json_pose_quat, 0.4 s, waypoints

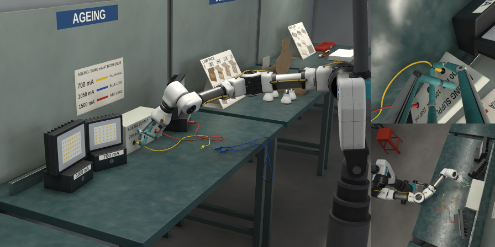R 874 -34 42, 53 -12 -84, 82 -19 54, 33, tips 0 53 154, 7 2 199, -8 1 198. Base. Camera 248 2017 811, 20 -93 -30, -98 -21 1
{"arm": {"position": [0.874, -0.034, 0.042], "rotation": [0.218, 0.752, 0.597, 0.177], "gripper": 0.033, "thumb": [0.000, 0.053, 0.154], "index": [0.007, 0.002, 0.199], "middle": [-0.008, 0.001, 0.198]}, "base": [0.000, 0.000, 0.000]}

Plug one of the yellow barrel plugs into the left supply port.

{"arm": {"position": [0.876, -0.035, 0.041], "rotation": [0.213, 0.753, 0.599, 0.172], "gripper": 0.046, "thumb": [0.000, 0.053, 0.155], "index": [-0.018, 0.000, 0.189], "middle": [0.017, -0.001, 0.189]}}
